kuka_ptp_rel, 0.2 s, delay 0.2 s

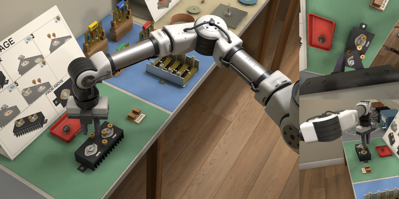R joints 14 100 -95 87 -79 86 -61, 736 278 77, 0 0 -100, -73 -68 0, 24. Torso joints 602. Base. Camera 78 721 984, 49 -51 -71, -72 -70 1

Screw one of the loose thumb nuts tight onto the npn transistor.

PTP_REL {A1 0.07, A2 -0.34, A3 -0.34, A4 0.08, A5 -0.34, A6 -0.38, A7 -0.01}
